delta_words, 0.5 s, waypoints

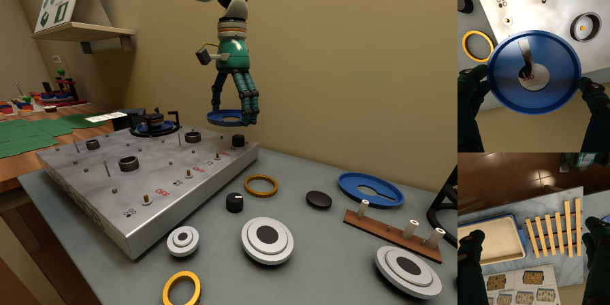R 399 -35 -308, 0 100 1, -71 0 71, 126, tips 0 -75 146, 12 74 147, -12 74 147. L 6 103 433, -1 100 0, -59 0 81, 115, tips 0 67 146, 12 -65 147, -12 -65 147. Base. Head 45 26. Camera 239, 0 44 90, 100 0 0

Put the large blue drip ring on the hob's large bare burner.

R right 0 L left 96 down 18 away 23 ccw 1 close 15t500491502i500507501m500507501 B500500500 E499500
